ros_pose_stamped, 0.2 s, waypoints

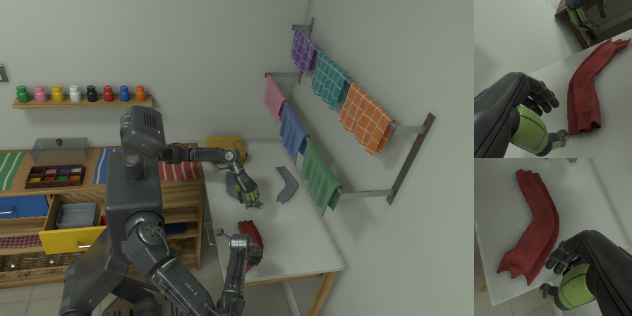R 398 -131 251, -8 -8 -99, 74 66 -11, 22, tips 15 29 124, 21 65 125, 4 65 125, -13 66 122, -27 67 109. L 474 157 279, 9 -22 -97, -38 89 -24, 35, tips 15 -22 124, 21 -72 125, 4 -72 125, -12 -73 122, -27 -75 109. Base. Camera 68 -898 1383, 25 76 -60, 97 -24 10
right_pose: {position: {x: 0.3982, y: -0.1307, z: 0.2510}, orientation: {x: -0.409, y: -0.911, z: 0.051, w: 0.022}}
right_gripper: {position: 0.0217}
right_thumb: {thumb_x: 0.0145, thumb_y: 0.0285, thumb_z: 0.1244}
right_index: {index_x: 0.0214, index_y: 0.0652, index_z: 0.1252}
right_middle: {middle_x: 0.0039, middle_y: 0.0653, middle_z: 0.1252}
right_ring: {ring_x: -0.0126, ring_y: 0.0657, ring_z: 0.1216}
right_little: {little_x: -0.0273, little_y: 0.0667, little_z: 0.1094}
left_pose: {position: {x: 0.4741, y: 0.1570, z: 0.2794}, orientation: {x: -0.198, y: 0.973, z: -0.118, w: 0.020}}
left_gripper: {position: 0.0350}
left_thumb: {thumb_x: 0.0154, thumb_y: -0.0218, thumb_z: 0.1243}
left_index: {index_x: 0.0208, index_y: -0.0718, index_z: 0.1254}
left_middle: {middle_x: 0.0042, middle_y: -0.0719, middle_z: 0.1252}
left_ring: {ring_x: -0.0120, ring_y: -0.0728, ring_z: 0.1220}
left_little: {little_x: -0.0275, little_y: -0.0747, little_z: 0.1091}
base: {forward: 0.0000, left: 0.0000, turn_left: 0.000}

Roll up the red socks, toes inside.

right_pose: {position: {x: 0.4006, y: -0.1447, z: 0.2558}, orientation: {x: -0.409, y: -0.912, z: 0.030, w: 0.010}}
right_gripper: {position: 0.0289}
right_thumb: {thumb_x: 0.0151, thumb_y: 0.0245, thumb_z: 0.1244}
right_index: {index_x: 0.0214, index_y: 0.0680, index_z: 0.1255}
right_middle: {middle_x: 0.0039, middle_y: 0.0686, middle_z: 0.1253}
right_ring: {ring_x: -0.0126, ring_y: 0.0688, ring_z: 0.1213}
right_little: {little_x: -0.0273, little_y: 0.0711, little_z: 0.1093}
left_pose: {position: {x: 0.4664, y: 0.1303, z: 0.2763}, orientation: {x: -0.135, y: 0.986, z: -0.102, w: 0.011}}
left_gripper: {position: 0.0353}
left_thumb: {thumb_x: 0.0155, thumb_y: -0.0215, thumb_z: 0.1244}
left_index: {index_x: 0.0208, index_y: -0.0719, index_z: 0.1254}
left_middle: {middle_x: 0.0042, middle_y: -0.0721, middle_z: 0.1251}
left_ring: {ring_x: -0.0120, ring_y: -0.0727, ring_z: 0.1220}
left_little: {little_x: -0.0275, little_y: -0.0752, little_z: 0.1091}
base: {forward: 0.0001, left: 0.0000, turn_left: 0.000}
